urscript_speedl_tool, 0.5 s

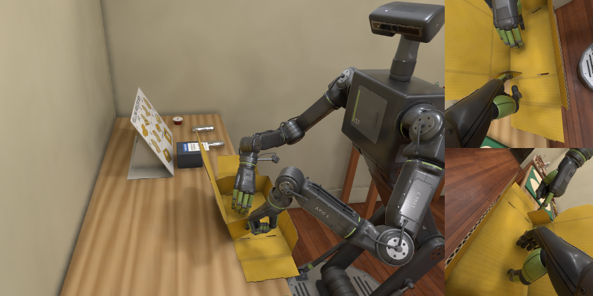R 93 747 968, -21 98 -3, 3 -2 -100, 56, tips 14 11 124, 21 82 125, 4 83 125, -12 84 121, -27 85 109. L 151 697 733, 11 93 -36, 67 -34 -66, 0, tips 32 -81 91, 26 -138 102, 5 -40 64, -10 -38 58, -21 -37 54. Base. Camera 1565, 1 47 88, 100 -2 0

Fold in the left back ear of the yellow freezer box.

speedl(in_tool([0.000, -0.001, 0.000, 0.00, 0.00, 0.00]), a=5) # right
rq_move(83) # right
set_thumb([0.002, -0.001, 0.000]) # right
set_index([0.001, 0.005, 0.000]) # right
set_middle([0.000, 0.000, 0.000]) # right
set_ring([0.000, 0.000, 0.000]) # right
set_little([0.000, 0.000, 0.000]) # right
speedl(in_tool([0.044, -0.094, -0.053, -0.18, 0.32, -0.51]), a=5) # left
rq_move(255) # left
set_thumb([0.000, 0.000, 0.000]) # left
set_index([0.002, -0.021, -0.023]) # left
set_middle([0.000, 0.000, 0.000]) # left
set_ring([0.000, 0.000, 0.000]) # left
set_little([0.000, 0.000, 0.000]) # left
set_base([0.000, 0.000, 0.000])
